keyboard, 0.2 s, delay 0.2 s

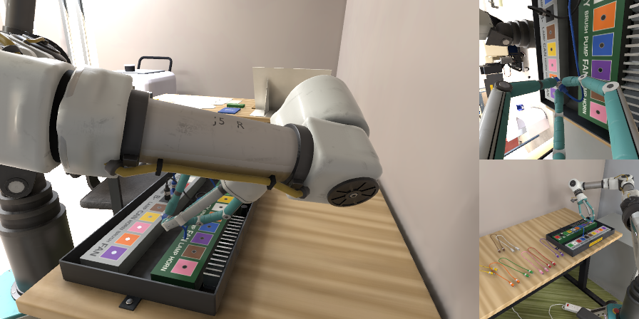R -105 261 405, -70 65 29, 37 68 -64, 11, tips 0 -11 199, 11 6 200, -10 6 200. Base. Camera 346, 1 36 93, 100 -2 0

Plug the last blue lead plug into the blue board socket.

> a22 f3 s29 i8 q8 j1 x11
